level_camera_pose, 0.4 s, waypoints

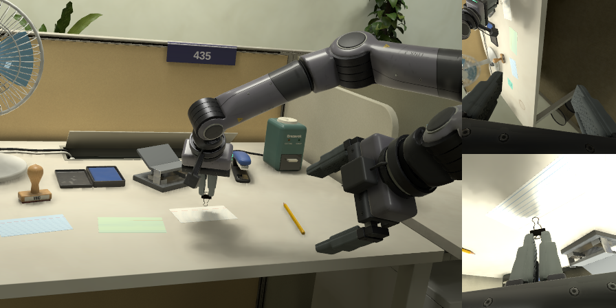R -7 409 1189, 5 82 57, -100 1 7, 9. L 148 259 721, -50 63 60, 13 74 -66, 94. Camera 466, 3 27 96, 99 -10 0
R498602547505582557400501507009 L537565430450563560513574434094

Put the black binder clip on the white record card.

R498604547505582557400501507000
